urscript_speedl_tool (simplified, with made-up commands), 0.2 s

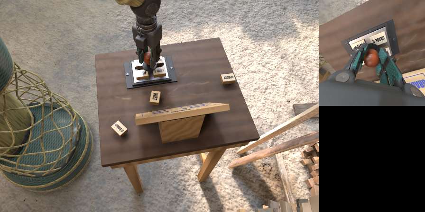R -44 670 576, 0 100 -1, 88 -1 -48, 33. Base. Camera 753, -1 87 49, 100 1 0

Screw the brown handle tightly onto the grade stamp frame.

speedl(in_tool([-0.002, -0.004, 0.001, -0.01, 0.00, 1.52]), a=5)
rq_move(154)
set_base([0.000, 0.000, 0.00])
